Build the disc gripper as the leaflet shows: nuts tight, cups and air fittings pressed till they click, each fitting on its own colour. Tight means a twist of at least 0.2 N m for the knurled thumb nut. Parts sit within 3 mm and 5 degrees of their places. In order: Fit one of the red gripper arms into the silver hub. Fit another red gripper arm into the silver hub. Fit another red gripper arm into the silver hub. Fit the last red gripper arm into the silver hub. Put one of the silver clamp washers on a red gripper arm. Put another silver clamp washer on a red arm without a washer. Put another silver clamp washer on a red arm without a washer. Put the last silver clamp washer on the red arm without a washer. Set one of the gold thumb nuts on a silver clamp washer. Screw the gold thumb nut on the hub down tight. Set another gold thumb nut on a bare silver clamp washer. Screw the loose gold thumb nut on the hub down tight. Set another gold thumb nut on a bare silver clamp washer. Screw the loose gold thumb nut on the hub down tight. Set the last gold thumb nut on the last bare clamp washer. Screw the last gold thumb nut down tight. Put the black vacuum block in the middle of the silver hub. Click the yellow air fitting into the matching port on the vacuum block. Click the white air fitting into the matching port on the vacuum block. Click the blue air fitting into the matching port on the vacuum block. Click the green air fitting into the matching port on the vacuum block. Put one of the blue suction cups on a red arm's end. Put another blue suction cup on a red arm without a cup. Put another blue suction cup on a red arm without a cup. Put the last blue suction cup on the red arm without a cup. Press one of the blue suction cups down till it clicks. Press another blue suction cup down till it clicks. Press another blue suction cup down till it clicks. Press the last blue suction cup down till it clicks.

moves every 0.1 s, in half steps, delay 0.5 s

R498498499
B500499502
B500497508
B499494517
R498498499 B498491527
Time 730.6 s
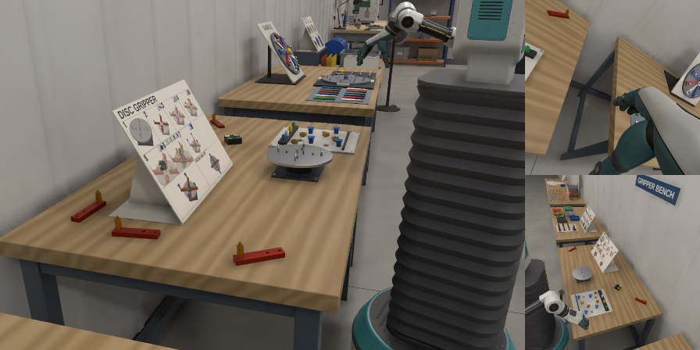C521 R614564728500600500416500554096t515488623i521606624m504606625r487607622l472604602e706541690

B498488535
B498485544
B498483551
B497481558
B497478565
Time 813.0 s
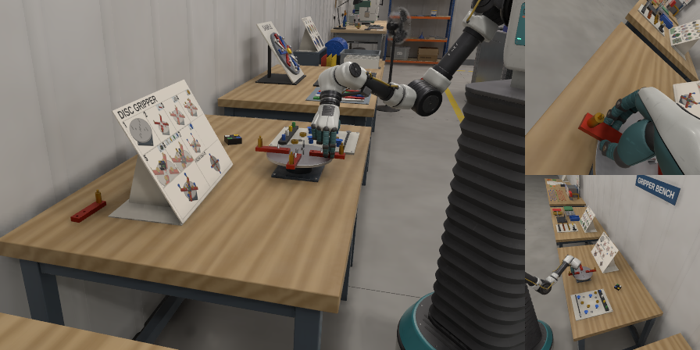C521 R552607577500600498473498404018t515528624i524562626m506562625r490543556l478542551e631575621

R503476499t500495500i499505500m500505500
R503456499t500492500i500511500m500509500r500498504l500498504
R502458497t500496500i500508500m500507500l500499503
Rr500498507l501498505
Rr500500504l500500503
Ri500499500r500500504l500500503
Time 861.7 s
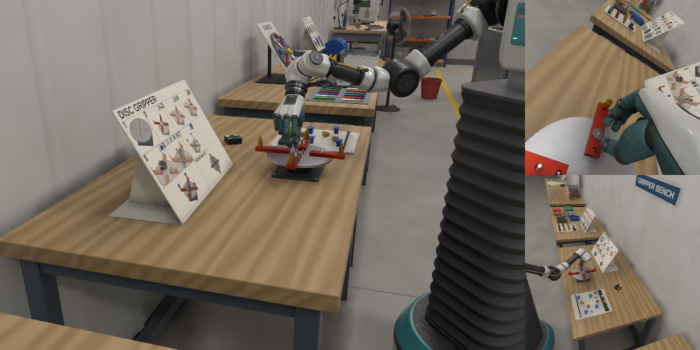C521 R525597571506599486459490409014t515532624i523562625m506562625r490540563l478539557e608558614

R557486605521556468500
R555488597523556470500
R554490592525558473500
R553492583526560476500
R550494579525560481500
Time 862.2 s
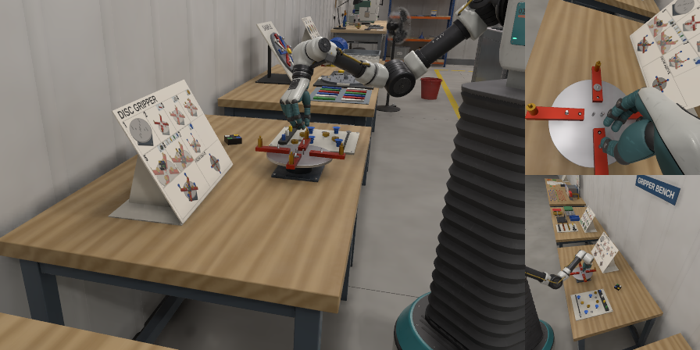C521 R535591600528596492430515430014t515532624i523562625m506562625r490540566l479539559e613562634

R545498573526560483500
R542500571527562489500
R538504566527562492500
R535508567527562496500
R530512566526562501500
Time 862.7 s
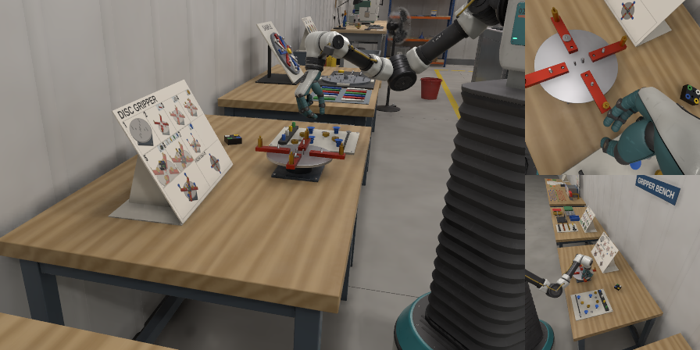C521 R548588624546588491413543476014t515532624i523562625m506562625r490540566l479539560e621560655

R527514568527562503500
R522518568526562508500
R518522570526562512500
R516526573527560518500
R514528579527560521500
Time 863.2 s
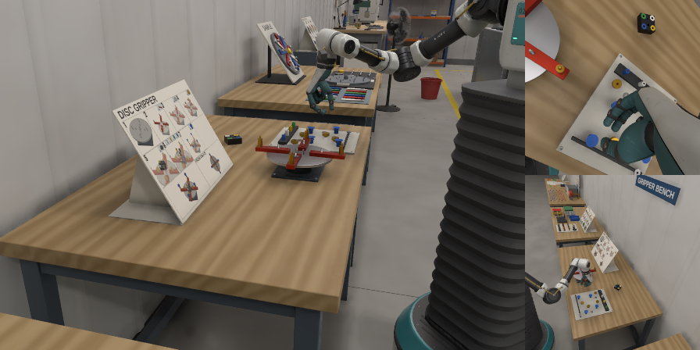C521 R557590642547587485419549531014t515532624i523562625m506562625r490540566l479539560e629555669

R514532584528556523500
R512534590527556525500
R513540593526550529500
R512542587523542527500
R509550559517526518500
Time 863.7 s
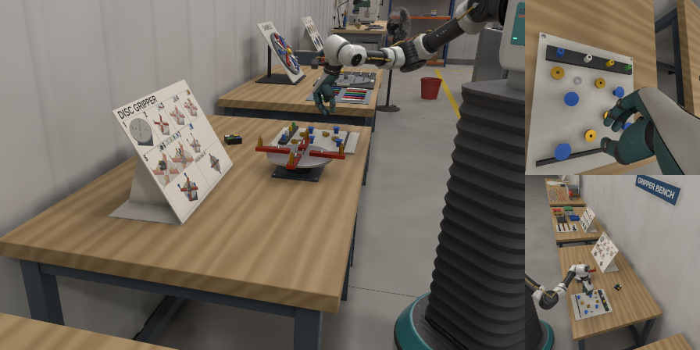C521 R562595659531594484445531578014t515532624i523562625m506562625r490540566l479539560e636548679

R507552526509514508500
R503536502
hold
R499500497
hold
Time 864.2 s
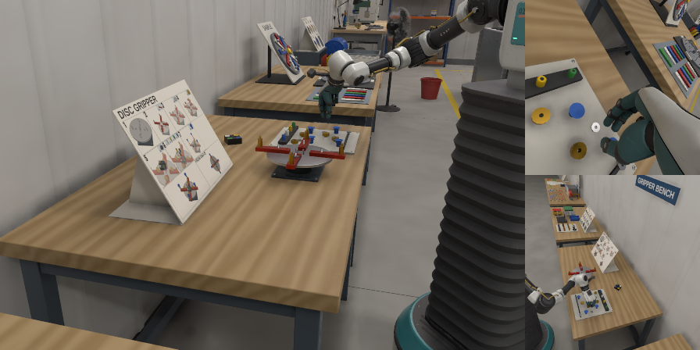C521 R563605682504600496481504598014t515532624i523562625m506562625r490540566l479539560e643546684

hold
R501510498499498502500
R501524498
R501532498
R501528498
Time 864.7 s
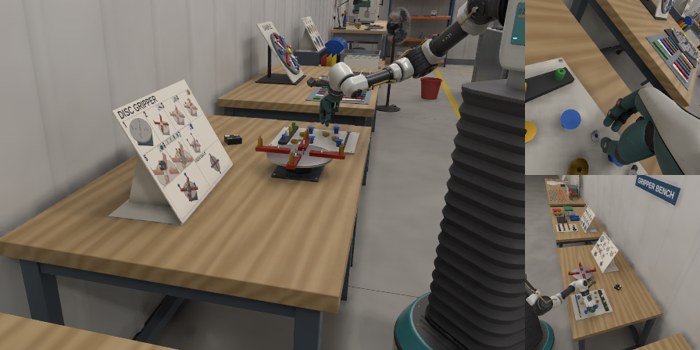C521 R563613686500600500487500599014t515532624i523562625m506562625r490540566l479539560e646554679

R499518497
R501510498
R501504498
hold
Rt501499500
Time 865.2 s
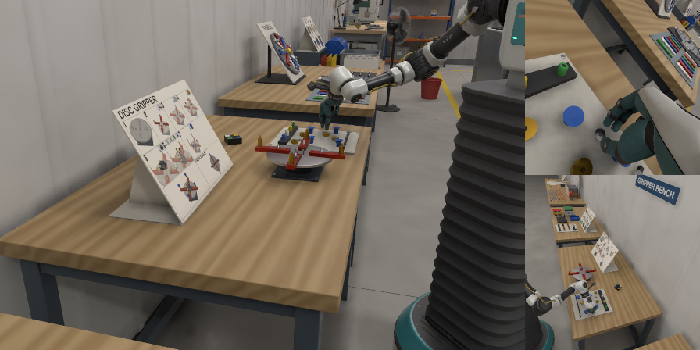C521 R564617686500600499486501599014t515532624i523562625m506562625r490540566l479539560e647558677

hold
hold
R502502501t501503500i500497500m500496500
hold
R502502501i500496500m500496500
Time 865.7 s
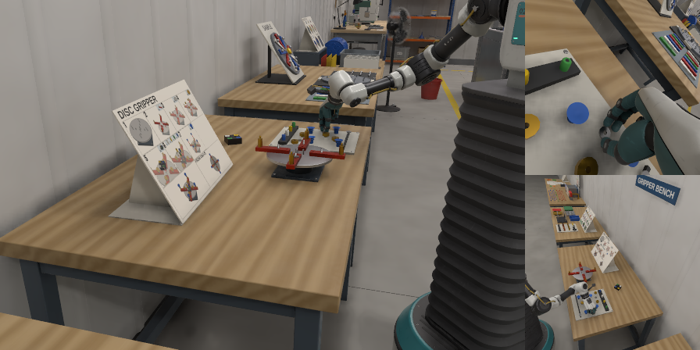C521 R563620686499600499486501599014t515533624i523562625m506562625r490540566l479539560e647560675

Rt501505500i500496500m500496500
Ri500496500m500496500
Rt501500500i500501500m500496500
Rm500495500
Rt501506498i500498499m500499499
Rt501511497i500495499m500499498r500500498l500500498
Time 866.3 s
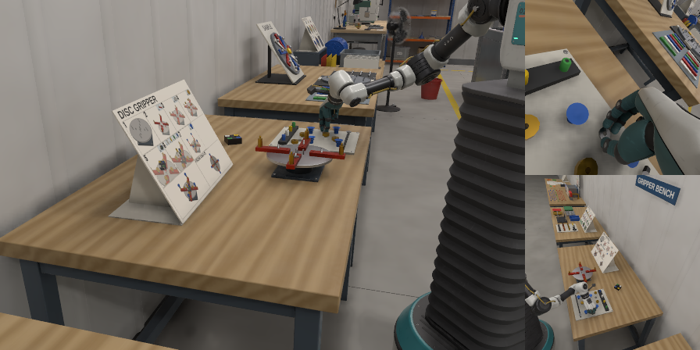C521 R563620686499600499486501599010t515533624i523558625m506557625r490540566l479539560e647560675

Rm500499498r500500497
R501500498l501500497
R502496497t501507498i499497499m500498499r500500497
R502490497t501508498i499497499m500497499l501501498
R501484498t501508498i499497499r500501497l500501498
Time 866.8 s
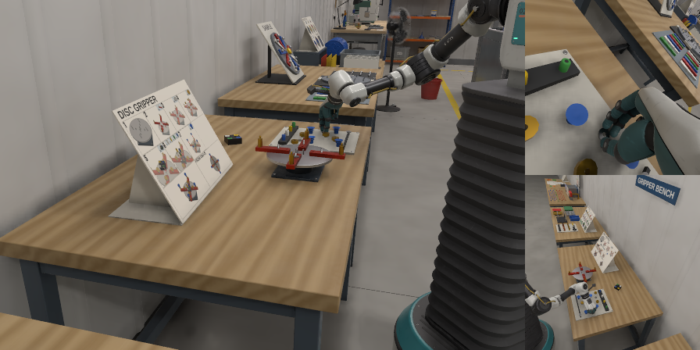C521 R563620686500600499486501599006t515534624i524557625m506553625r490540566l479539560e647560675

R501478498t501508497i499495498m499497499l500501498
R501476498t501508497r500500497l500500498
Rr500501497l500501498
Rl500501498
Rl500501498
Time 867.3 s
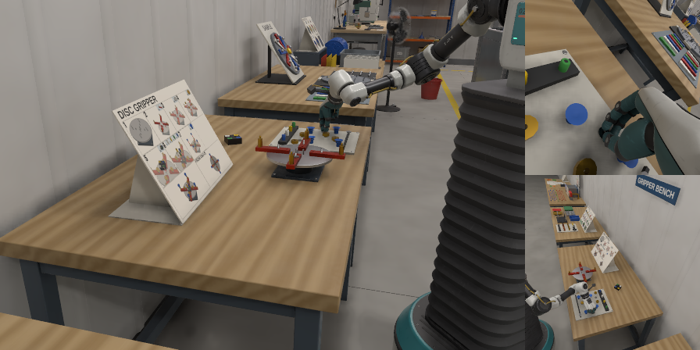C521 R563619686500600499486501599000t515540623i524555625m506552624r490540562l479540556e647559676

R499496497t502509497r499501498
hold
Ri498494498
Ri498493498m500498499
R499496497t502509496
Rt502510496i499492497
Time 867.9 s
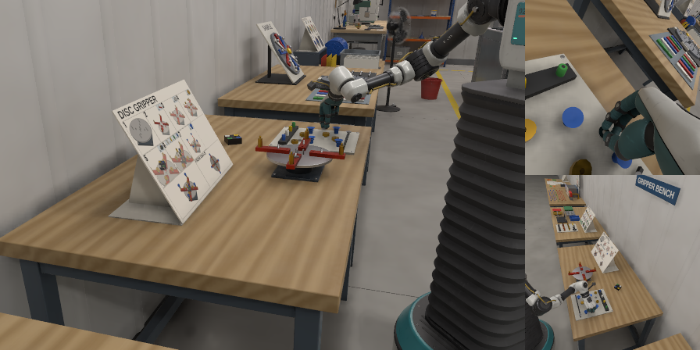C521 R563616686500600499486500599000t515541623i524556625m505550623r490542557l478541552e647556678

R499496497
Rm500497498
hold
Rt502511496
R499484494
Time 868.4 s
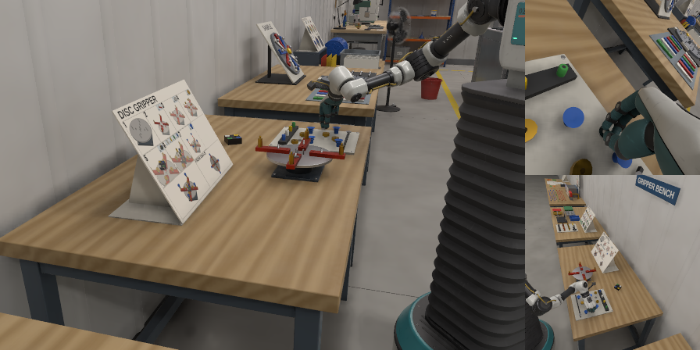C521 R563616686500600499486501599000t515542622i523556626m505550623r490543556l478541551e646556678

R496460488500498500500t502512495i498491496
R484438466500490500500
R468432433498480499500
R452434406496472499500
R438436391493468503500
R430442388494468506500
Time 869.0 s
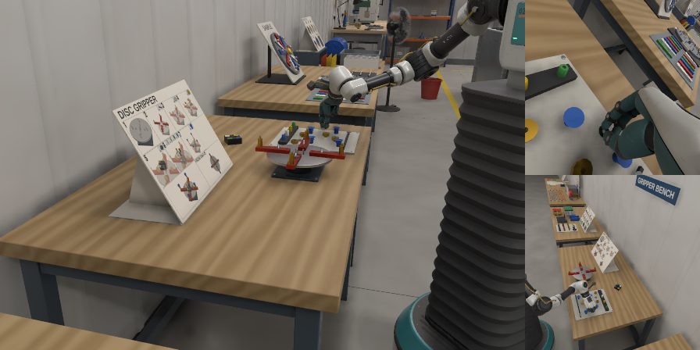C521 R563616686500600499486501599000t515542623i524556626m506550623r490543556l478541551e646556678

R426452388494470508500
R423466388496472509500
R421476385496472509500
R423486381499472509500
R427494379502472508500
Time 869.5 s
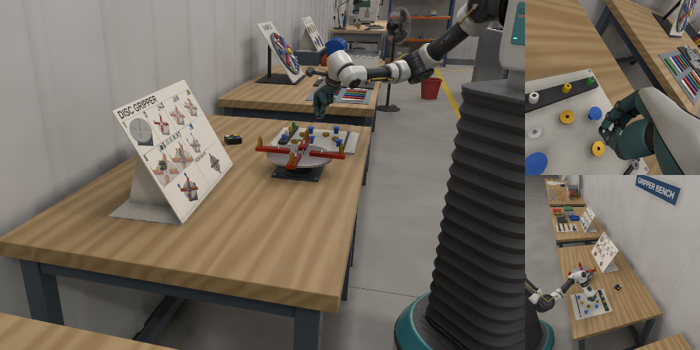C521 R555601670500600497470503595000t515542622i525556625m506550623r490543556l478541551e640560672

R432498375504472508500
R439500372507470504500
R445498370508470506500
R453498365508468506500
R461498368510468507500
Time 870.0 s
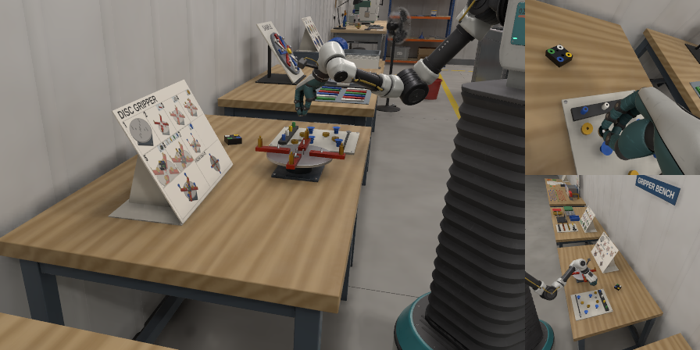C521 R536593641495600492447504585000t515542622i525556625m506550623r490543556l478541551e626571640

R468498371511468505500
R478512399509474504500
R491534441505484503500
R500542478
R502526497
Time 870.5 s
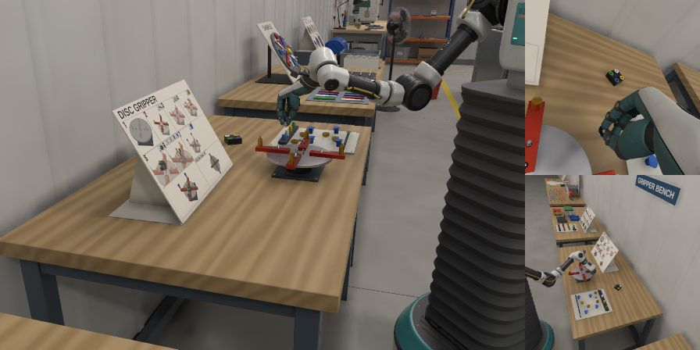C521 R520593609492600496427497569000t515542622i525556625m506550623r490543556l478541551e619568610

hold
hold
hold
hold
hold
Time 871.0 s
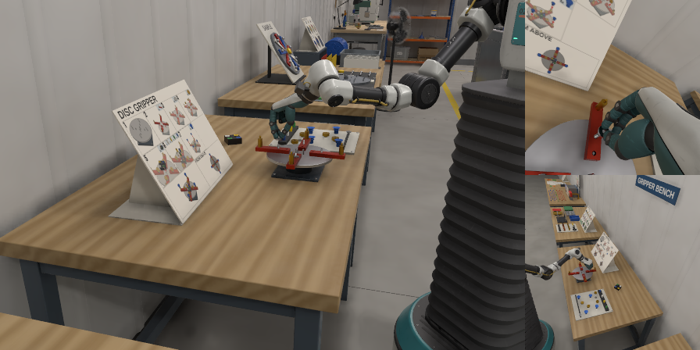C521 R516599589490600501416491554000t515542622i525556625m506550623r490543556l478541551e618565596

R504496501
hold
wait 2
R503500499504500501500
R501504498506498502500
R502506497
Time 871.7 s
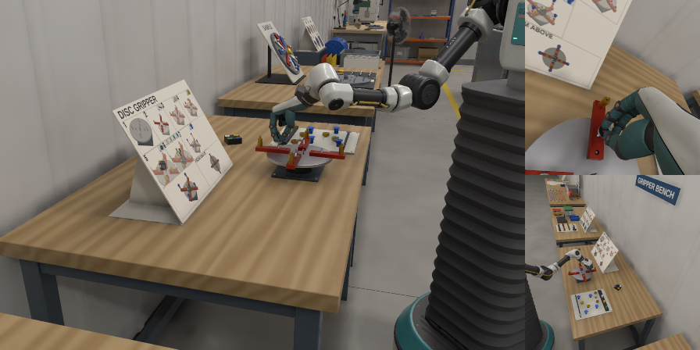C521 R516600589490599501416491554000t515542622i525556625m506550623r490543556l478541551e619565597

R502506497
R503506499
R503504499
R503502499
hold
hold
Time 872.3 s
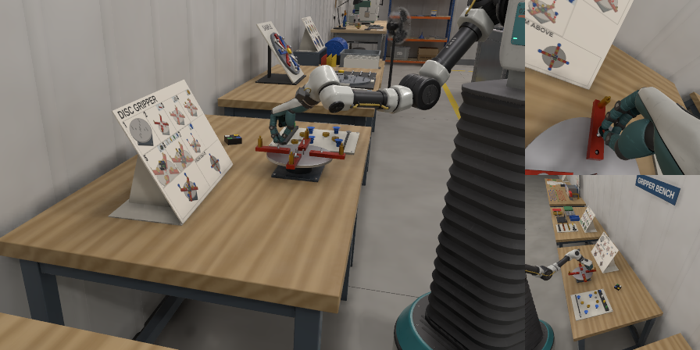C521 R515601589489599503416489553000t515542622i525556625m506550623r490543556l478541551e619565596

hold
Rt502510496i497492497m500498499
Rt501502499i498497499m500504501r500499502l500500502
Rt500493501i499503500m501510502r500498507l501498507
R503492499t500490502i500505500m501511502r500498509l500499505
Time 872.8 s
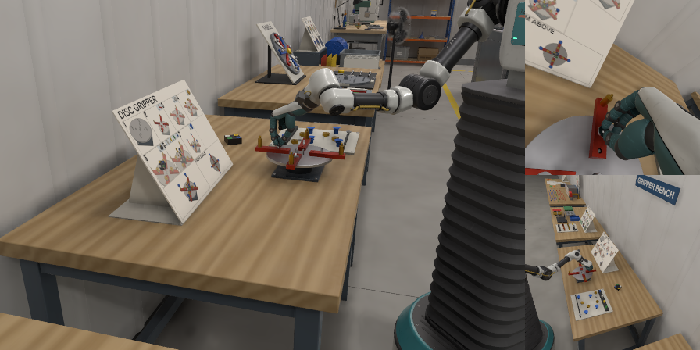C521 R516603589489599503416489553000t515542622i525556625m506550623r490543556l478541551e619566596

R503476499t500489502i501506500l500499503
R504456505501496498500t500494501i500503500r500499503l500500502
R510442528501484498500t500498500i500501500r500500501
R519440558499472497500
R530458595499458497500l501500501
R538478619499446494500
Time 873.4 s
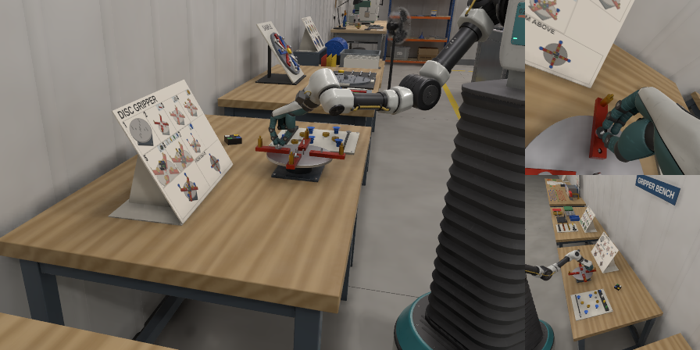C521 R516603589489599503416489553006t515537623i523559625m506559624r490540563l478540557e619566596

R541494626499438494500
R537494621501436496500l500499501
R536496615501434496500
R537496611502436494500
R536498608502438494500
